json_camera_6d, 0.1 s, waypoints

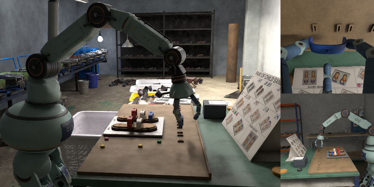R 183 99 1146, 20 96 18, 58 -26 77, 71, tips 0 -46 147, 40 25 146, -33 19 146. Base. Camera 1299, -1 -98 -21
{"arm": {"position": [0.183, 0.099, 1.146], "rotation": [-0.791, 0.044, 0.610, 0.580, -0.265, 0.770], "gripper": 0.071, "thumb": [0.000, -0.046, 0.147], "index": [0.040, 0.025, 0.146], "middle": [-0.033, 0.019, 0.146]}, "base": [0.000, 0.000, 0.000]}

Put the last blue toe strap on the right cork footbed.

{"arm": {"position": [0.180, 0.083, 1.145], "rotation": [-0.786, 0.041, 0.617, 0.587, -0.263, 0.766], "gripper": 0.058, "thumb": [0.000, -0.040, 0.146], "index": [0.034, 0.016, 0.145], "middle": [-0.033, 0.019, 0.146]}, "base": [0.000, 0.000, 0.000]}
